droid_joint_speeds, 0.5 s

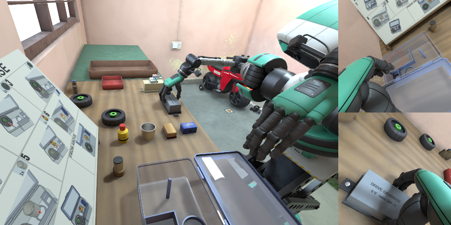R joints 119 126 -96 135 78 -61 16, 388 -449 41, 0 0 -100, 100 -9 0, 56, tips 15 10 124, 24 81 126, 6 81 126, -10 43 56, -22 42 51. L joints 131 52 -69 131 89 -103 77, 422 115 238, -1 0 -100, -100 0 1, 96, tips 15 12 123, 21 -106 124, 4 -106 125, -13 -107 122, -28 -104 102. Torso joints 111. Base. Camera 737 279 452, -37 -77 -52, -92 39 8

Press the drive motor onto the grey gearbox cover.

[0.05, -0.02, 0.11, -0.01, 0.09, -0.12, -0.01, 0.26, -0.001, -0.014, 0.000, -0.002, 0.017, 0.000, 0.000, 0.017, -0.001, 0.001, -0.004, 0.014, 0.001, -0.005, 0.014, 0.01, 0.00, 0.00, 0.00, 0.00, -0.01, 0.00, 0.00, 0.000, 0.000, 0.000, 0.000, 0.000, 0.000, 0.000, 0.000, 0.000, 0.000, 0.000, 0.000, 0.000, 0.000, 0.000, -0.002, 0.000, 0.000, 0.000]
